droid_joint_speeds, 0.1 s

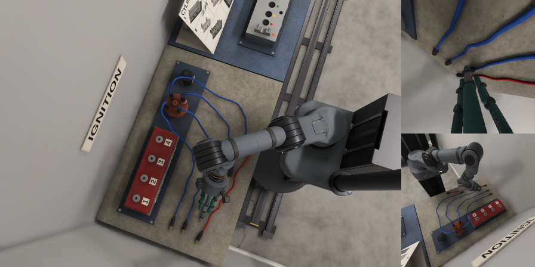R joints -32 -5 63 140 120 73 -129, 371 425 889, 2 72 -69, -3 -69 -72, 30. Torso joints 844. Base. Camera 385 347 2286, 7 -16 -98, -95 -32 -2

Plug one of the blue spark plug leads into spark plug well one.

[0.02, 0.00, 0.20, -0.05, -0.05, 0.20, -0.19, 0.76, 0.000, 0.000, 0.000, 0.00]
